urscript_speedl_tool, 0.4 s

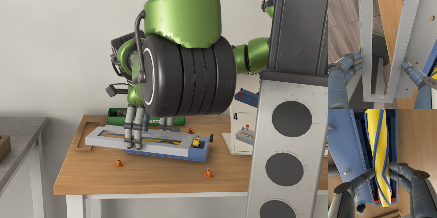R 26 411 1058, -3 100 -8, -22 -9 -97, 27, tips 0 -23 145, 12 22 146, -12 22 146. L -50 324 825, 0 100 0, 22 0 98, 77, tips 0 47 145, 12 -47 147, -12 -47 147. Base. Camera 474, 1 29 96, 100 -3 0

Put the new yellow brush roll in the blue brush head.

speedl(in_tool([0.001, -0.002, 0.013, 0.00, 0.00, 0.00]), a=5) # right
rq_move(229) # right
set_thumb([0.000, 0.000, 0.000]) # right
set_index([0.000, 0.000, 0.000]) # right
set_middle([0.000, 0.000, 0.000]) # right
speedl(in_tool([0.000, 0.000, 0.000, 0.00, 0.00, 0.00]), a=5) # left
rq_move(129) # left
set_thumb([0.000, 0.000, 0.000]) # left
set_index([0.000, 0.000, 0.000]) # left
set_middle([0.000, 0.000, 0.000]) # left
set_base([0.000, 0.000, 0.000])
